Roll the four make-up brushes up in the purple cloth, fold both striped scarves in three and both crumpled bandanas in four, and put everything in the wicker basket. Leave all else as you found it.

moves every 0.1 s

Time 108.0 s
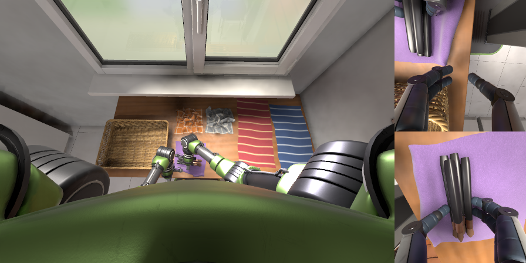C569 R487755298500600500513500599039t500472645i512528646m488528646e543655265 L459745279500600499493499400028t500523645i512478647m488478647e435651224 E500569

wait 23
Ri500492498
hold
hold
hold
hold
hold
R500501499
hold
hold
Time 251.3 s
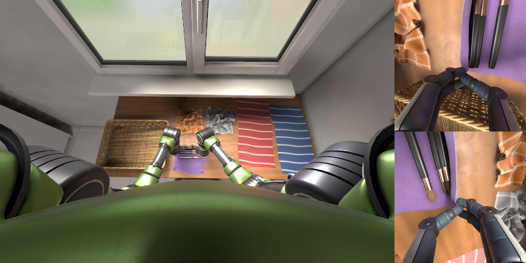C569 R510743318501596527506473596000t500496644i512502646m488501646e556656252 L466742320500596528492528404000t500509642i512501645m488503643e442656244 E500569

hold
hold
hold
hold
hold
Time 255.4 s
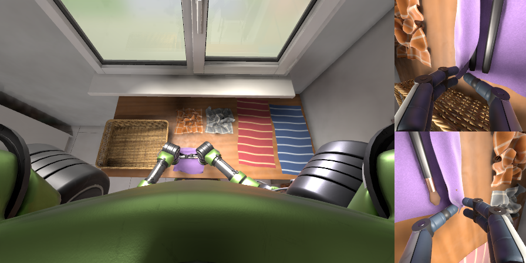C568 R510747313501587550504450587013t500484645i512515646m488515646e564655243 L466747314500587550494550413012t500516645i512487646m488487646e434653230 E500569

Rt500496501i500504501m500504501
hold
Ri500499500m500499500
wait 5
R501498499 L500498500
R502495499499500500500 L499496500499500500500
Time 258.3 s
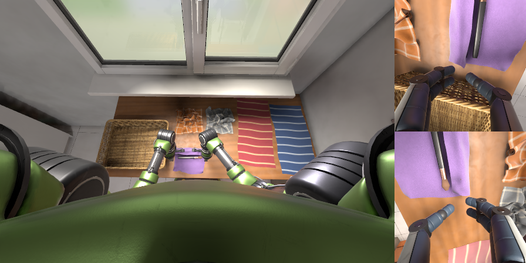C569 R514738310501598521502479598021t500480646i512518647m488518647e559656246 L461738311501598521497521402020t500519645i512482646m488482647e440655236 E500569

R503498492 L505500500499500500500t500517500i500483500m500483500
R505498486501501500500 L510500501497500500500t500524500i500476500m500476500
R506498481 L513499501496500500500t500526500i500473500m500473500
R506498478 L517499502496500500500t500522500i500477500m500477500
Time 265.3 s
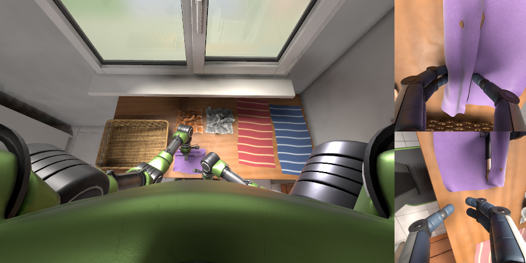C569 R515741283500597526508474596021t500480646i512518647m488518647e578652234 L482755314500600501497501400044t500531646i512470647m488470647e450656264 E500569

L499500501
hold
L500499501
Lt500499500
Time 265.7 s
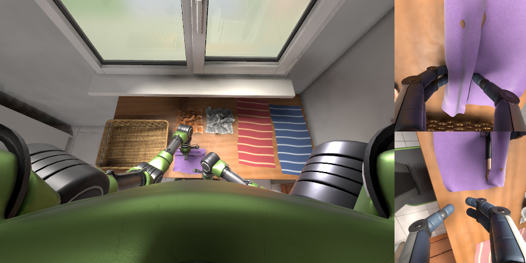C569 R515741283500597526508474596021t500480646i512518647m488518647e578652234 L482755315500600501497500400044t500531646i512471647m488470646e450656265 E500569

L500499501
hold
L500500501
hold
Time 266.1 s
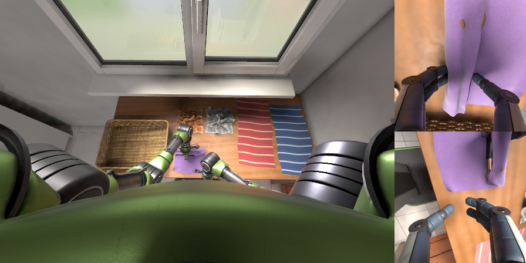C569 R515741283500597526508474596021t500480646i512518647m488518647e578652234 L482755315500600500497500400044t500531646i512470647m488470646e450655265 E500569

hold
Lt500499500
hold
hold
Lm500500501
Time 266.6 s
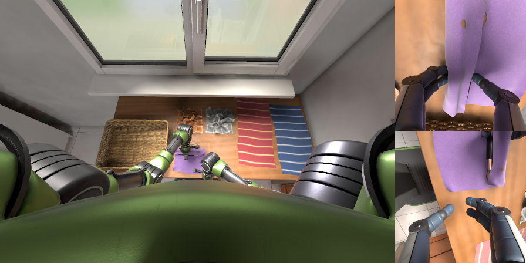C569 R515741283500597526508474596021t500480646i512518647m488518647e578652234 L482755315500600501497500400044t500531646i512471647m488470646e450655265 E500569

hold
Lt500498499
Lm500501500
hold
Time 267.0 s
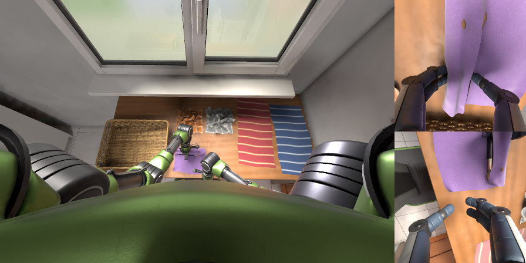C569 R515741283500597526508474596021t500480646i512518647m488518647e578652234 L482755315500600501497501400043t500530645i512470647m488470647e450655265 E500569

Lm500501499
hold
hold
hold
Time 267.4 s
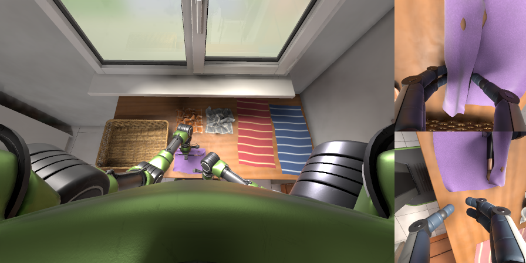C569 R515741283500597526508474596021t500480646i512518647m488518647e578652234 L482755315500600501497501400043t500530645i512470647m488470647e450655265 E500569

Lt500500501
hold
Lm500502500
Lt500499500
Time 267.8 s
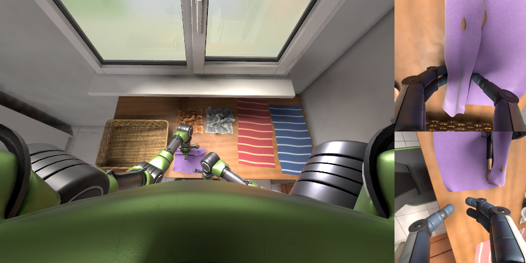C569 R515741283500597526508474596021t500480646i512518647m488518647e578652234 L482755315500600501497501400043t500531646i512470647m488470647e450655265 E500569

Lm500501500
Lt500499499
hold
Lt500509499i500491500m500491500
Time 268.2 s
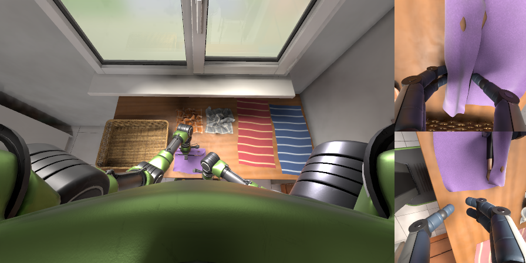C569 R515741283500597526508474596021t500480646i512518647m488518647e578652234 L482755315500600501497501400044t500531645i512470647m488470647e450655265 E500569

Lt500512500m500489500
Lt500510500i500492500
Lt500503500m500496500
hold
Lm500501500
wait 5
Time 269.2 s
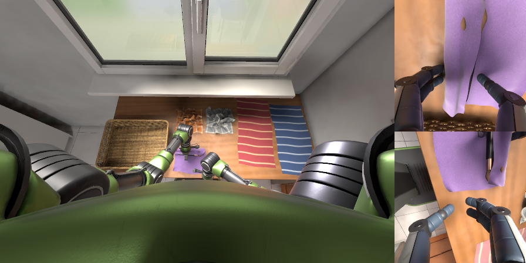C569 R515741283500597526508474596021t500480646i512518647m488518647e578652234 L482755315500600501497501400062t500540645i512461647m488461647e450655265 E500569

R499500499499500500500 L500496499
R499500499498500500500 L499491499
R498501499497500500500 L499484498
R497501499496500500500 L498479497
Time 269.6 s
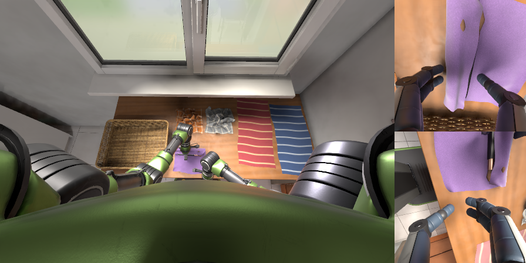C569 R514742283500597524508476597021t500480646i512518647m488518647e577652234 L482752315500600501497501400062t500540645i512461647m488461647e450656264 E500569

R496502498495500500500 L497476496501500500500
R496503498494500500500 L495476495
R496503499495500500500 L492480492502500500500
R496503499496500500500 L490484490502501500500
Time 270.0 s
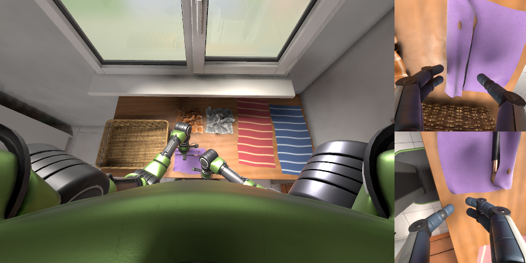C569 R513742282500598518508482598021t500480646i512518647m488518647e574653236 L481745314500600502497502400062t500540645i512461647m488461647e447656258 E500569

R497502499497500499500 L486489486502502500500
R497501499497500500500 L483491483
R497501500 L480494480502502500500
R498501499498500500500 L479495479
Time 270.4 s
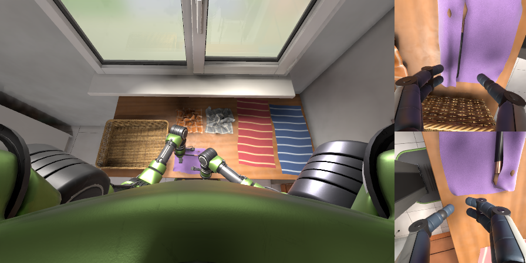C569 R512743282500599514508486599021t500480646i512518647m488518647e572653237 L474741308500600504495504400062t500540645i512461647m488461647e443656250 E500569

R498500499498500500500 L481497481
R499500499 L486498485501501500500
R499500499499500500500 L491499490
L496500495
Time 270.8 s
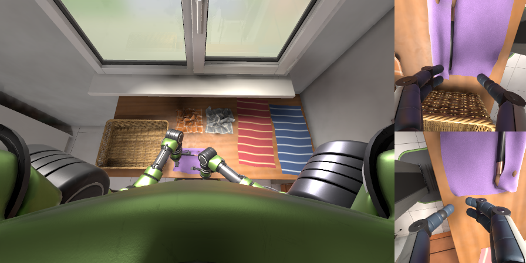C568 R512743282500599512508488599021t500480646i512518647m488518647e571654238 L470740303501600505494505400062t500540645i512461647m488461647e440656243 E500569

hold
hold
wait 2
Ri500501500m500501500 L498500497t500492500i500508500m500508500
R499500500499500500500 L496500494t500488500i500512500m500512500
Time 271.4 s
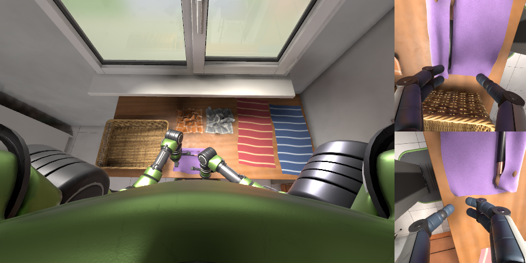C569 R512743282500599512508488599021t500480646i512518647m488519647e571654238 L469741303500600505494505400055t500537645i512465647m488465647e440656242 E500569

L493501489500501500500t500488500i500512500m500512500
R498501499498499500500 L492501485t500488500i500513500m500512500
R497502499498499500500 L491503481500502501500t500498500i500501500m500501500
R496503499497499500500 L491504480t500496499i500504499m500504499
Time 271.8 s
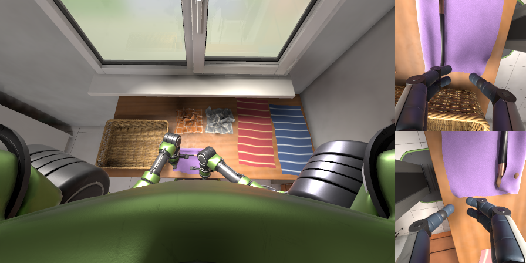C568 R511744282500600510507490599022t500480646i512519647m488519647e570654239 L467741298500600505492505400034t500526645i512475647m488475647e439655238 E500569

R497503499 L491505480500502500500t500497500i500504500m500504500
R497504498497499500500 L492506481500502500500t500496500m500505500
R496504498497499500500 L493507481499502500500t500496501i500504500m500504500
R496505499496499500500 L494508481t500498500
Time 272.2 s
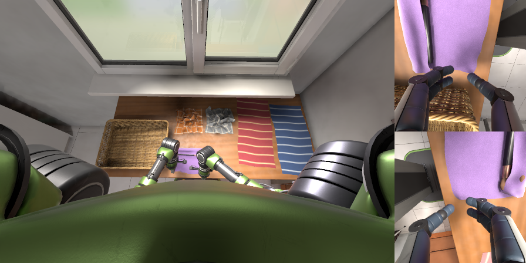C568 R510745282500600506506494600022t500480646i512519647m488519647e568655241 L464743292500600505490505401025t500521645i512480647m488480647e437654233 E500569

R495505499497499500500 L495510482498501500500t500495499i500505499m500504499
R496505499497499500500 L496512484498501500500t500498500i500502500m500501500
R497505499497499500500 L498510487498501500500t500500501i500499500
R498504499 L499508491i500498500
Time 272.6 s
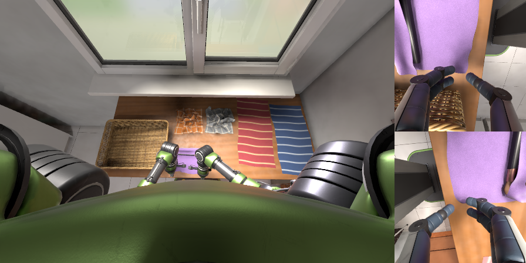C568 R508747281500600503505497600022t500480646i512519647m488519647e566655243 L463747286500600503489503401021t500520646i512482647m488481646e436653231 E500569

L499505494t500501500
hold
hold
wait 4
R500501499 L500501500499500500500
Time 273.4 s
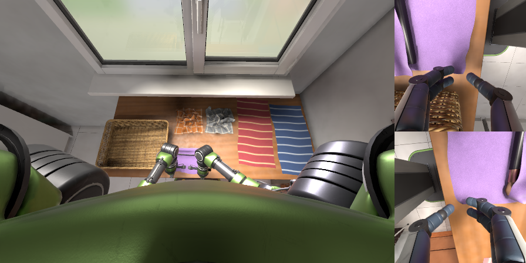C568 R508748281500600502505498600022t500480646i512519647m488519647e565655243 L462748285500600502489502401022t500520645i512481646m488481646e435653230 E500569

R500503499499499500500 L500503499
R499506499 L500506499499499500500
R499508500499500500500 L500508499499499500500
R499510500499500500500 L500510499499499500500
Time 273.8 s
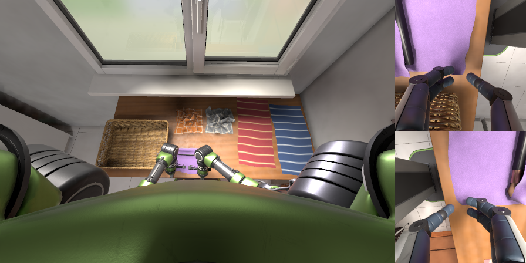C568 R508749281500600501504499600022t500480646i512519647m488519647e564656244 L462749285500600501489501401022t500520645i512481646m488481646e436653231 E500569

R499511500 L500510499499499500500
R500511500 L500511499
R501510499 L500510499
R501508499 L500508499
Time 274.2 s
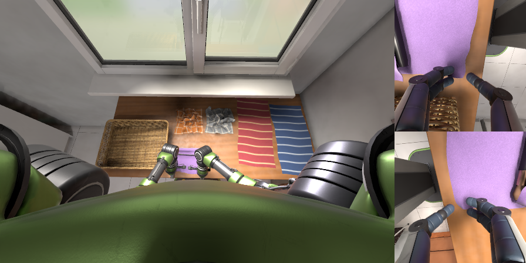C569 R508753281500600500504500600022t500480646i512519647m488519647e563656246 L462754285500600500491500400022t500520645i512481646m488481646e437654233 E500569

R500506499 L500506500
hold
hold
hold
hold
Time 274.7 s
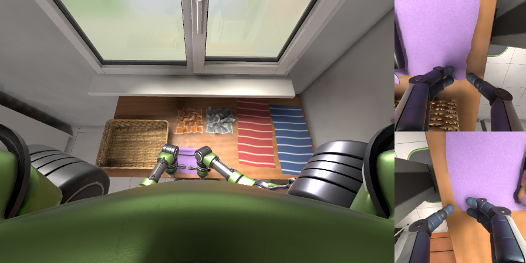C568 R508755281500600500504500600022t500480646i512519647m488519647e562656246 L462755285500600500491500400022t500520645i512481646m488481646e437654234 E500569

R500500500
R500501500 L500501499
R500502500 L500502499
R500503500 L500503500
R500503499
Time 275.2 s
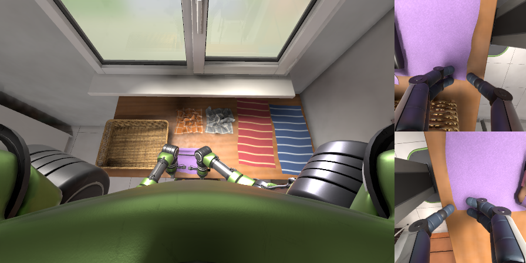C568 R508756281500600500504500600021t500480646i512519646m488519647e562656247 L462756285500600500491500400022t500520645i512481646m488481646e437654234 E500569

R500503499
Rt500499500
Li500500501
hold
Lm500499501
L500502499i500499501
Lt500499500
hold
R501503500t500504500i500496500m500495500 Lt500495500i500505500m500504500
R501502501 L500502501
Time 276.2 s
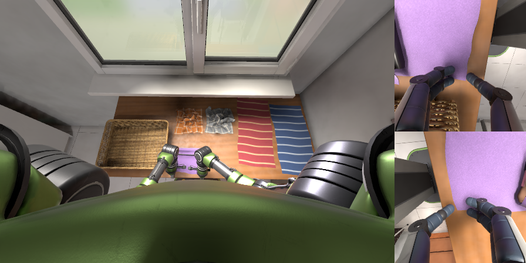C568 R508756281500600500504500600021t500480645i512518646m488518646e562656247 L462755285500600500491500400020t500519645i512482647m488482646e437654234 E500569

R501502503t500505500i500496500 L500502502t500495500i500505500m500504500
R501502503t500505500i500496500m500496500 L500502503t500495500i500505500m500504500
R501502504t500505500i500496500m500496500 L500502503t500495500i500504500m500504500
R501502504t500505500i500496500m500496500 L500502504t500495500i500504500m500504500
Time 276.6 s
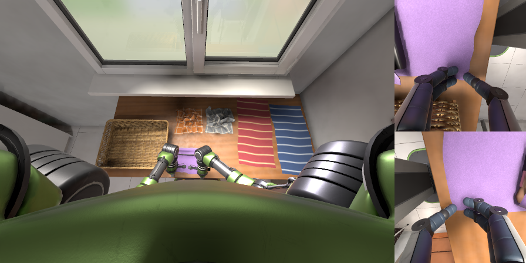C568 R508756282500600500504500600010t500486645i512513646m488512646e561656247 L462755286500600500490500400008t500514645i512489646m488487646e438654235 E500569

Rt500505500i500496500m500496500 Lt500495500i500504500m500504500
R501502502t500505500i500496500m500496500 Lt500495500i500504500m500504500
Rt500505500i500496500m500496500 L500502502t500495500i500505500m500504500
Rt500505500i500496500m500496500 Lt500495500i500505500m500504500
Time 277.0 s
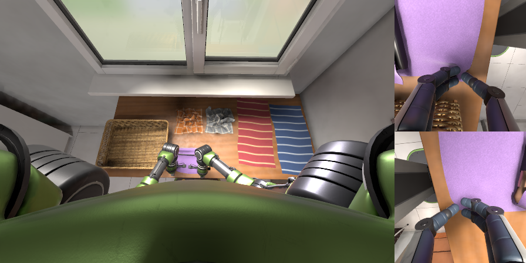C568 R508755283500600500504500600002t500490646i512509646m488508646e561656248 L462755287500600500490500400001t500510646i512492647m488491646e438655236 E500569

Rt500505500i500496500m500496500 Lt500494500i500505500m500504500
Rt500506500i500495500m500496500 Lt500494500i500505500m500504500
Rt500506500i500495500m500495500 Lt500494499i500505499m500505500
Rt500506500i500495500m500495500 Li500505499m500505500
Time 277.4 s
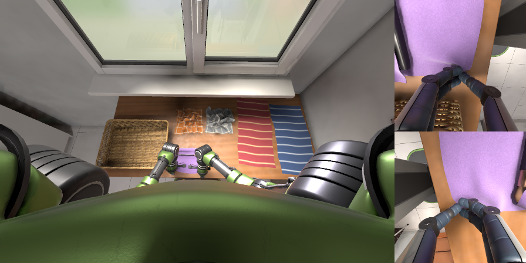C568 R508755283500600500504500600000t500494646i512505647m488504647e561656248 L462755287500600500490500400000t500506646i512496647m488495647e438655236 E500569

Rt500506498i500496499m500497499 Lt500494497i500505498m500503498
Rt500514493i500490495m500490495 Lt500486493i500511495m500509495
Rt500522487i500484491m500484491 Lt500479488i500516491m500514492
R500502501t500523487i500483491m500483491 L500501500t500478487i500517491m500515492
